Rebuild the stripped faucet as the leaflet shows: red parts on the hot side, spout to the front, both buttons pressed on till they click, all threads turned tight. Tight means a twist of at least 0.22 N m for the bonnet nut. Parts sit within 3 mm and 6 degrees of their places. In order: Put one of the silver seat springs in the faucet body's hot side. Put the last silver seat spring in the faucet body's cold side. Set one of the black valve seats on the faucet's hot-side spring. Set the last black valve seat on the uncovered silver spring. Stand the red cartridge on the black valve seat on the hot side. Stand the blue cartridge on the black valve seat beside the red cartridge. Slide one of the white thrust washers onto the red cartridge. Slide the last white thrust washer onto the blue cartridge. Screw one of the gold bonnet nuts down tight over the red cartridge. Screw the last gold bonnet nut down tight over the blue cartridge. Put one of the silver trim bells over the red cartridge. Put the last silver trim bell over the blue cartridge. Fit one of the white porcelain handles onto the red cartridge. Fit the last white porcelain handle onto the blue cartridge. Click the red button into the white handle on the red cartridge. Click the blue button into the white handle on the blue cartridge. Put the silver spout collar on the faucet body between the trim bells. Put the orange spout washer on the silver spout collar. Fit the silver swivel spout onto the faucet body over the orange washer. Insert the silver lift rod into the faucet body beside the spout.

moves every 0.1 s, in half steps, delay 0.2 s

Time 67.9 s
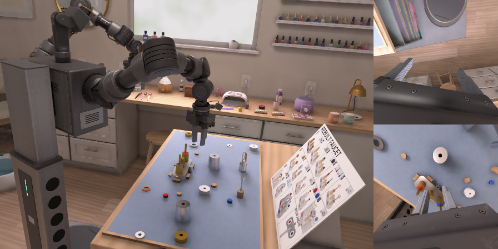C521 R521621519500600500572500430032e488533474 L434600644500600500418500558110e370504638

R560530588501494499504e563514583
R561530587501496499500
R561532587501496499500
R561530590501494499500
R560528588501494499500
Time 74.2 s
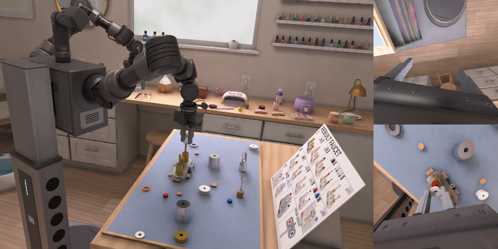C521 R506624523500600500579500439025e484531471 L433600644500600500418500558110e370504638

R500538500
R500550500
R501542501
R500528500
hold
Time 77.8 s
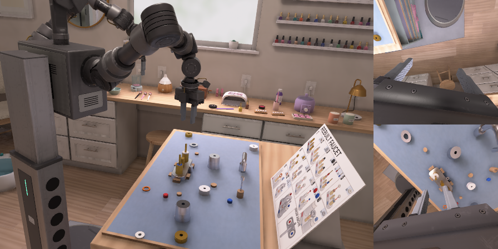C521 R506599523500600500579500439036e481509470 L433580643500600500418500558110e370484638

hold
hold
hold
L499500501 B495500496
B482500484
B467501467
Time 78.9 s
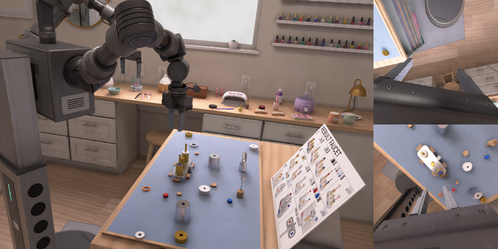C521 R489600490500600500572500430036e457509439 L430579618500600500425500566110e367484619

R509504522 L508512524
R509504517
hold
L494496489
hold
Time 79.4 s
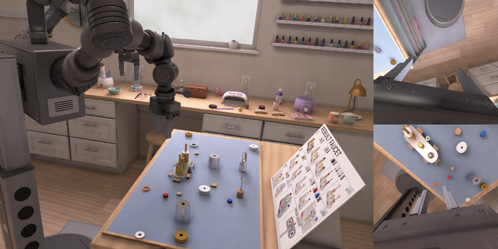C521 R486600484500600499569500428036e453509435 L432580614499600500428500569110e367484617

hold
hold
hold
hold
R495492485 B500500500
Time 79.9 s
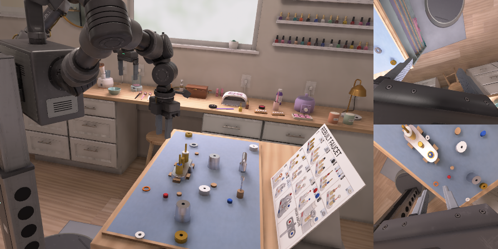C521 R485600483500600500569500428036e453509435 L431580613500600500428500569110e367484617

R493488469
R491506448500498500500
R489534430500494500500
R487552420500494500500
R487558414500494500503
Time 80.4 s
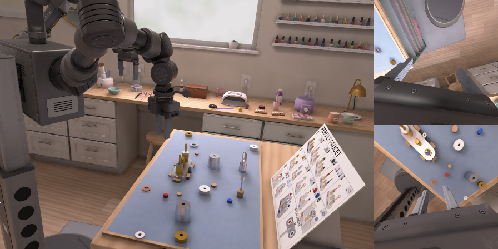C521 R483601473500600500571500429036e445510429 L430580613500600500427500569110e367484617

R485558413
R484558417499496499504
R486558418499494499500
R485560416499494499500
R485560416500494500500
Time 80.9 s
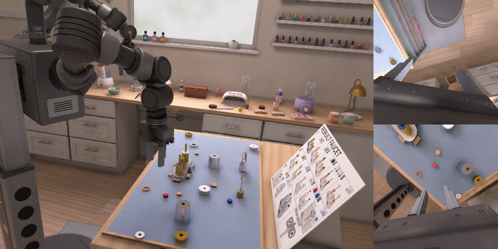C521 R480615452500600500574500432040e435518421 L430580613500600500428500569110e367484617

R485560416500494500500
R487558417499494499500
R486558418499496499500
R486558421499496499500
R486556430500494500500
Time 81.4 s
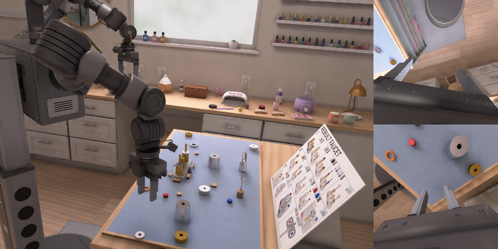C521 R476631429500600501577500437040e429525416 L431580613500600500428500569110e367484617

R491550451
R496540472
R498522490
R499508499
hold
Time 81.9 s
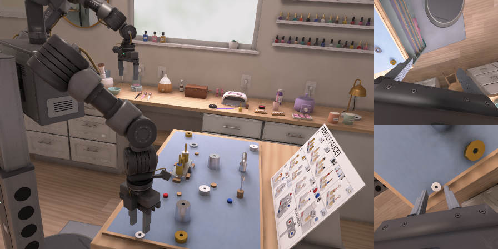C521 R474644415500600501579501439040e430531414 L431580613500600500428500569110e367484617

hold
R501514501e497506497
R501526501497500500500
R501526501
R500518500500500500500
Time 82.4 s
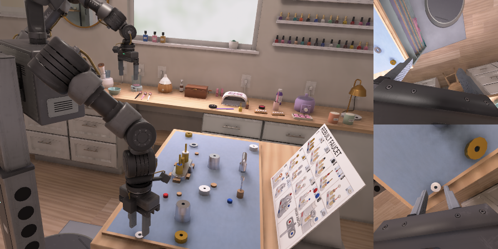C521 R474646416500600500579500439040e430534413 L430580613500600500428500569110e367484617

R500510500
R499506501
hold
hold
R499504499500500500481
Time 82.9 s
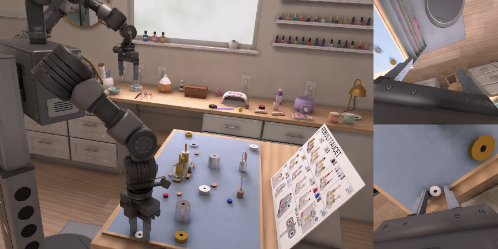C521 R474649416500600500579500439040e431535413 L430580613500600500428500569110e367484617

hold
R500502500
hold
hold
R500502500500500500495
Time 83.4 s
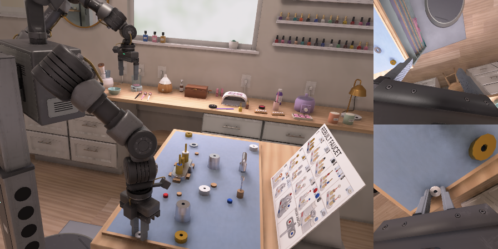C521 R474649416500600500579500439025e431535413 L431580613500600500428500569110e367484617

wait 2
R502482510
R505464524
R513454550
R524456577e513474512
R529462592e526484513
R531466599e537490516
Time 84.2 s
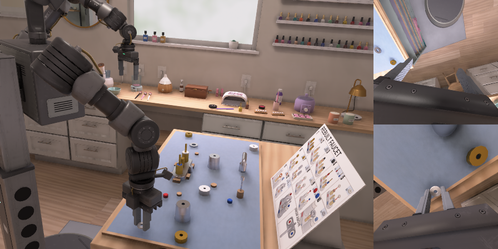C521 R476641423501600500579499439025e432530415 L430580613500600500428500569110e367484617

R531468599e546494518
R531470599
R529470601
R529468601
R531468599
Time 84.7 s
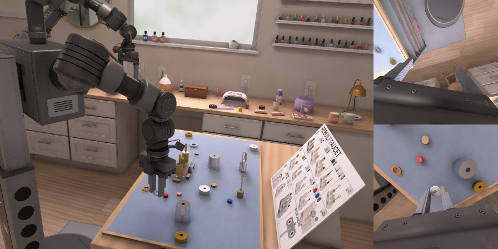C521 R485631450500600500579499439025e445529420 L431580613500600500428500569110e367484617

R531468599
R532470598e571502547
R532470598e573490557
R526474592e566492556
R524478585e557496553
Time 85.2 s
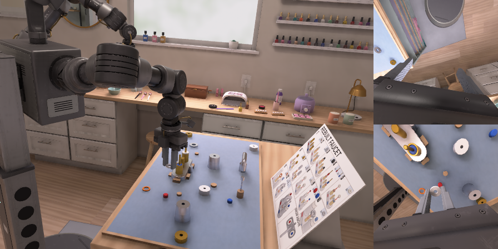C521 R493622477500600500579500439025e465532431 L431580613500600500428500569110e367484617

R521490569e546492548
R516504548e531486540
R510510528e517484526
R503508511
R500502503
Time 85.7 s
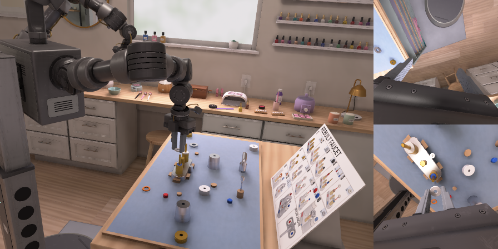C521 R498619495500600499579500439025e476531443 L431580613500600500428500569110e367484617

hold
hold
R502510504e502490507
R507524510e509486519
R509528511e511490518
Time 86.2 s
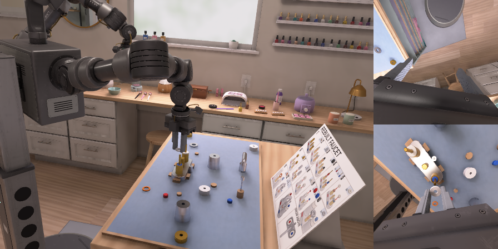C521 R499619496500600500579500439025e477530443 L430580613500600500428500569110e367484617

R505522507e506498508
R501518501e501502501
R500520500
R499532501
R499546501
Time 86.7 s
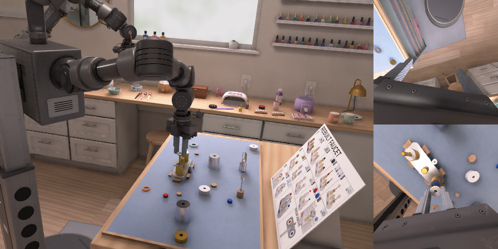C521 R500625497500600500579500439025e479532446 L431580613500600500427500569110e367484617

R500546500
R501534501
R501518501
R499508501
hold
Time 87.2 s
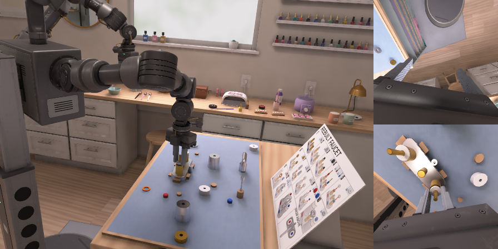C521 R500634497500600500579500439025e482539446 L431580613500600500428500569110e367484617

hold
R500502500500500500511
hold
hold
hold
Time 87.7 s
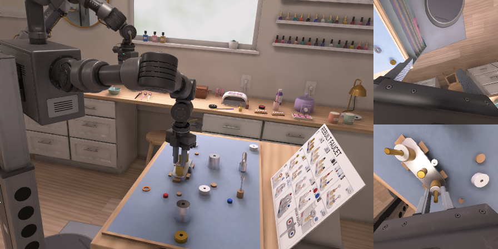C521 R500635497500600500579500439025e482539446 L431580613500600500428500569110e367484617

hold
R500492503
R500476503
R499458501
R500444500
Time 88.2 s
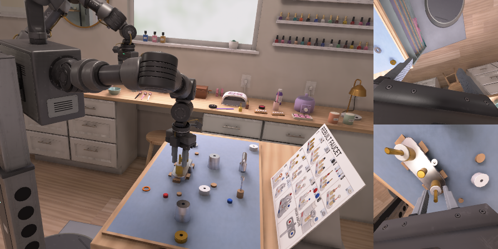C521 R500633497500600500579500439036e481537446 L431580613500600500428500569110e367484617

R499444499
R497456500
R500476500
R501492501
hold
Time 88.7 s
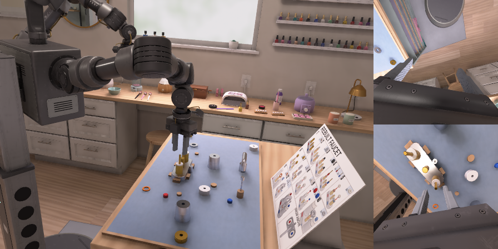C521 R500620497501600500579500439036e477528446 L430580613500600500427500569110e367484617

hold
hold
B503500505
B511500519
B521501536
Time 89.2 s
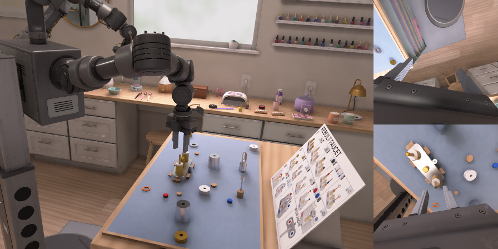C521 R500619497500600500579500439036e478527447 L430580613500600500427500569110e367484617

R506504511 L503508511 B529501551
B534502558
R500502508 L499504510 B536502562
B534502559
B529501549
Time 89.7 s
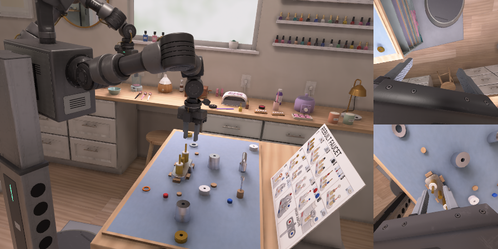C521 R514620535500600500588500453036e502527486 L425580637500600500417500555110e360484631

B521501535
B510500518
R500502492 L503500491
hold
hold
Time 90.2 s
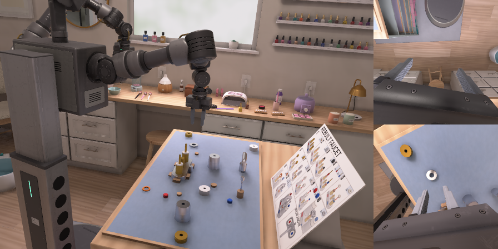C521 R519620567500600499594500466036e513527510 L417580656500600499410500544110e355484639

hold
hold
hold
hold
hold
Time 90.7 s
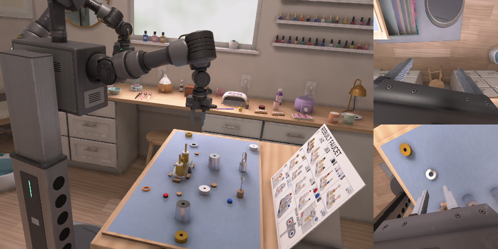C521 R518619566500600500594500465036e513527510 L417580655500600500410500544110e356484639

R496494513500502500500
R493490531500506500508
R488508557500512500500
R483534574500518500514
R480554583500524500500
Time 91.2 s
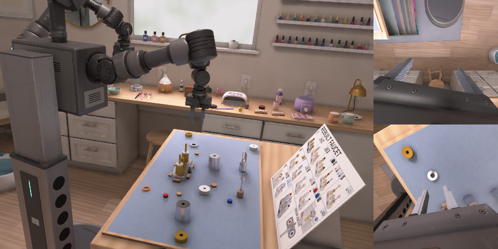C521 R518618570500600500593500462042e514525516 L417580655500600500410500544110e356484639

R481562588500526500500
R479566587501526501500
R480564580503524500500
R485558560503516500500
R491546536503508500500
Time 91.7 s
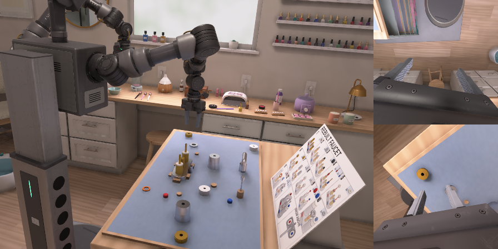C521 R512633592500600499582500443050e518526548 L417580655500600500410500544110e356484639

R496530516
R499512504
hold
hold
R500518503500518500500
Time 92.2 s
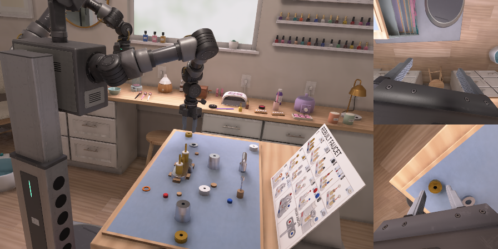C521 R511641599500600500579500439050e518529555 L417580655500600500410500544110e356484639

R500532503500536500500
R501534501500526500500
R500526500500510500500
R500518500
R499510501500500500477
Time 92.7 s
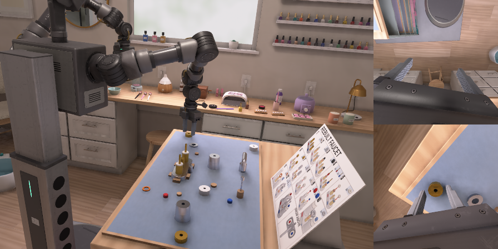C521 R511647599500600500567500426050e519533558 L417580655500600500410500544110e356484639

hold
hold
hold
hold
hold
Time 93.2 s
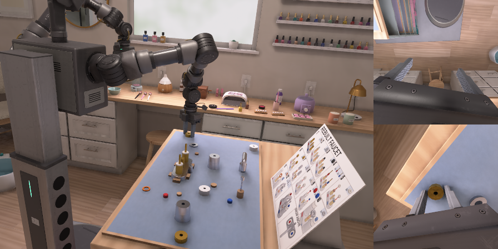C521 R511648599500600500567500426038e519534559 L417580655500600500410500544110e356484639

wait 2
R498484490
R501466476500498500500
R501454449500496500500
R500454421500496500500
R501458405500494500500
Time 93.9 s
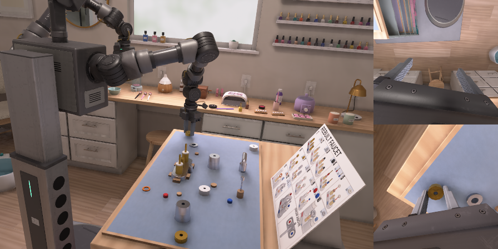C521 R511643596500600500568500427037e519531550 L417580655500600500410500544110e356484639

R501464402500494500500e493516363
R500474418497494500500e493536379
R499482434497496500500e489538406
R501484443497496500500e483516427
R498482443499496499500e474478440
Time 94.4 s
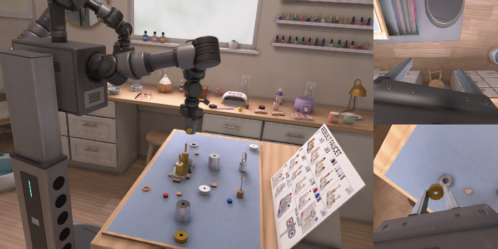C521 R511633573500600501571501430037e518537517 L417580654500600500410500544110e356484639

R496480434499496499500e461434451
R497476427499496499500e453416451
R495472417499496501500e441414446
R492470405499494501500
R488468399500494500500
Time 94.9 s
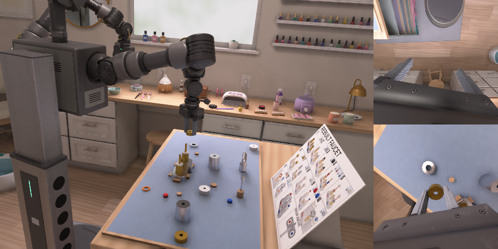C521 R510627555500600500574500433037e508524502 L417580655500600500410500544110e356484639

R482468399500494500500
R478468400500494500500
R474472405499494501500
R479486423499496501500
R485504451
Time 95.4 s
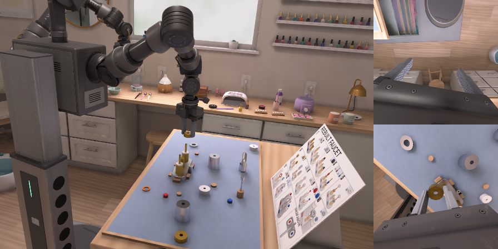C521 R506618529500600501578500437037e485508485 L417580655500600500410500544110e356484639

R495512476
R500510492
hold
hold
hold
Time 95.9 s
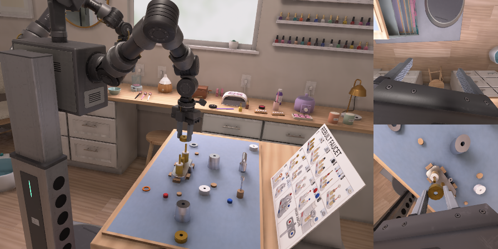C521 R504618519500600500579500438037e480507481 L418580655500600500410500544110e356484639

hold
R504514504
R509526511
R512530514
R509528514
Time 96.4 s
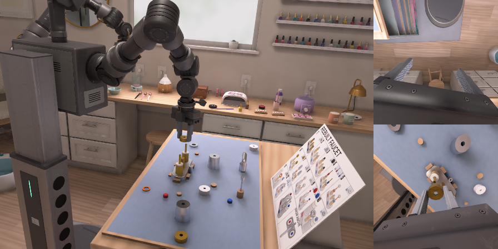C521 R504621520500600500579500438037e483509481 L417580655500600500410500544110e356484639

R505522510
R500516503
R500516500
R500520500
R500532500
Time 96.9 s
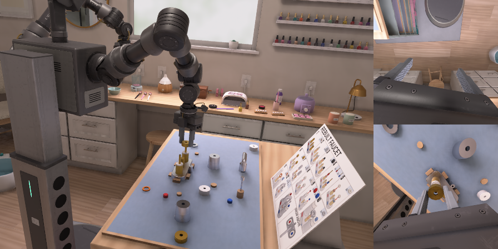C521 R506626522500600500579500438037e488514483 L417580655500600500410500544110e356484639

R500540500
R500534500
R500524500
R499512501
hold
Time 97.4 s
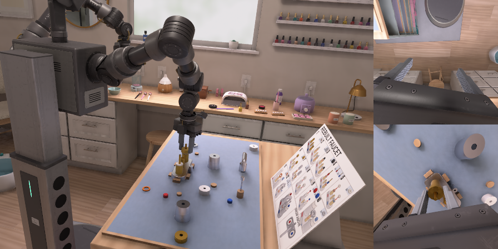C521 R506634522499600500579500438037e493519483 L418580655500600500410500544110e356484639

hold
hold
R499504499500544500500
R499504499500588500500
R499504499500606500500
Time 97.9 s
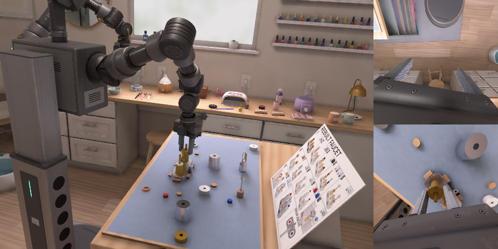C521 R506634522500600500571500429037e493519484 L417580655500600500410500544110e356484639

R499504499500608500500
R499504499500610500500
R499504499500610500500
R499504499500610500500e496498499
R499504499500610500500
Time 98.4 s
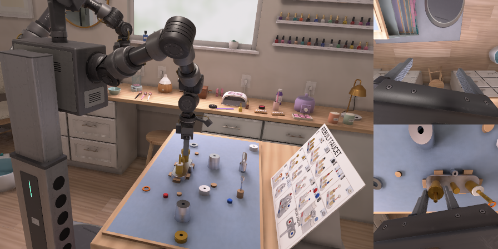C521 R506634522500600500480500402037e493518484 L417580655500600500410500544110e356484639

R499504499500610500500
R499504499499608501500
R499504499500608500500
R499504499500608500500
R499504499500608500500
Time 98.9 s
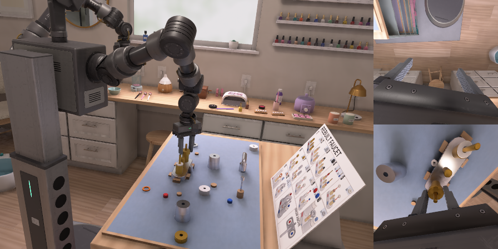C521 R506634522501600500406501465037e493518485 L417580655500600500410500544110e356484639

R499504499500608500500e496496499
R499504499501608501500
R499504499501608501500
R499504499500606500500
R499504499499608501500
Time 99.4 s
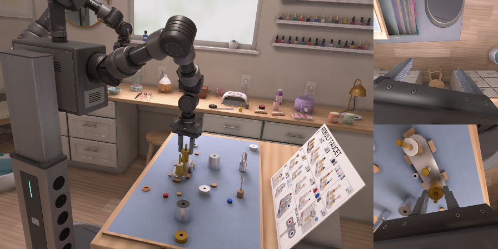C521 R506634522501600500421500561037e493518485 L417580655500600500410500544110e356484639

R499504499500606503500
R499504499500600500500
R499504499500564500500
hold
hold
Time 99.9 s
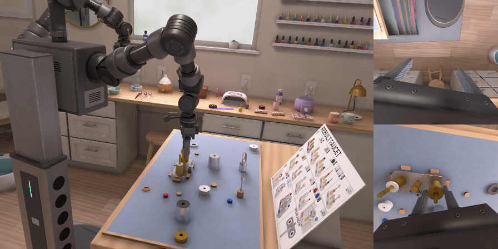C521 R506634522500600500496500600037e494517486 L417580655500600500410500544110e356484639

hold
R500502500500500500500
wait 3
R500502500500500500510
R500502500500500500506
hold
hold
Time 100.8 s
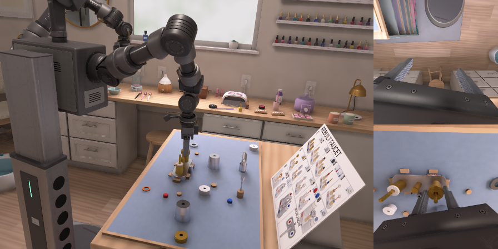C521 R506634522500600500498500600044e494517486 L417580655500600500410500544110e356484639

R499502499500482500500
R497504500500440500500
R499504501500406500500
R500504500500392500500
R500502500500388500500
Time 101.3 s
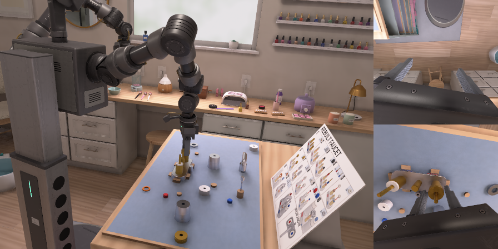C521 R506635522500600500469500595043e494517486 L417580655500600500410500544110e356484639

R500502500500392500500
R500502500500390500500
R500502500500390500500
R500502500500392500500
R500502500500390500500e493498493
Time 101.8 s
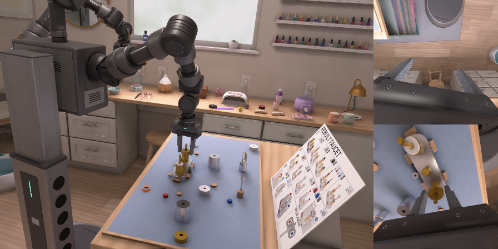C521 R506635522500600500402500522043e494518486 L417580655500600500410500544110e356484639

R499502499500390500500
R499502499500390500500
R500502500500390500500
R499502501500390500500
R499502501500392500500
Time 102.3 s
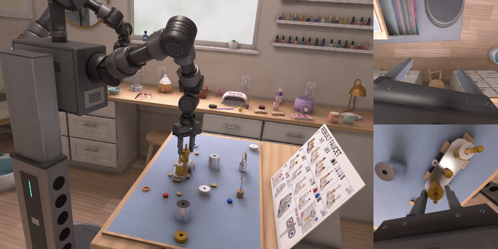C521 R506635522500600500439500421043e494518485 L417580655500600500410500544110e356484639

R500502500500390500500
R500502500500390500500
R499502499501390499500e491498492
R499502499501390499500
R500502500500390500500
